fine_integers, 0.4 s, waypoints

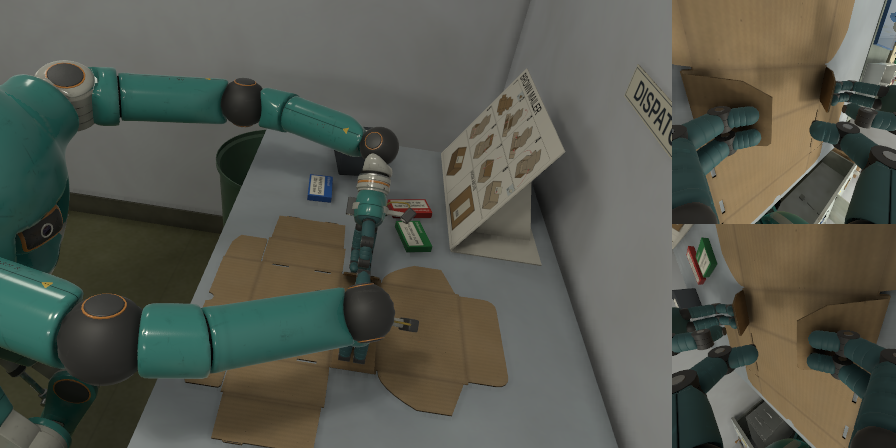R 678 -39 861, 0 70 -71, 0 -71 -70, 44, tips 0 -32 130, 12 29 131, -12 28 131. L 678 70 861, 0 -69 -72, 1 -72 69, 44, tips 0 32 130, 12 -30 131, -12 -29 131. Base. Camera 636 -742 1537, -1 81 -58, 99 10 12
67812,-3939,86092,-23638,-71,32,4369,0,-3192,12988,1152,2930,13096,-1152,2845,13105,67797,6985,86085,23736,177,-28,4380,0,3177,12989,1151,-2963,13082,-1152,-2863,13086,0,0,0

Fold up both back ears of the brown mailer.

67888,-3191,84434,-21761,23,-36,4574,0,-3195,12930,1151,3051,13051,-1151,3055,13167,67860,6107,84405,21694,147,17,4559,0,3170,12937,1151,-3070,13115,-1151,-3095,13143,-14,-8,-4
